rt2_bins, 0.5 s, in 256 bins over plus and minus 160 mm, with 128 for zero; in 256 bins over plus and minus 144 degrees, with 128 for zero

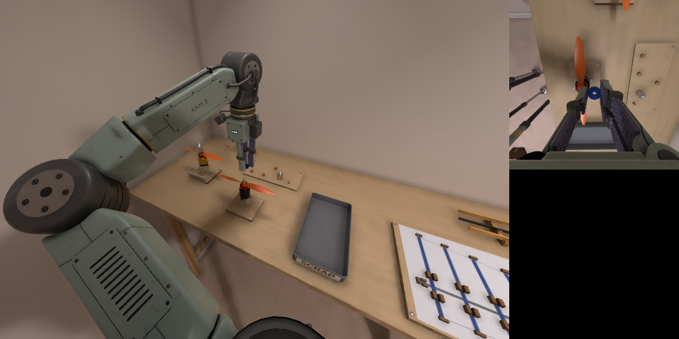R 630 189 164, 1 1 -100, 99 -15 1, 20. Base. Head 18 37. Camera 238 27 462, 75 25 -61, 32 -95 0

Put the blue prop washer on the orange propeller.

0 108 124 118 128 128 128 229 128 128 128 128 128
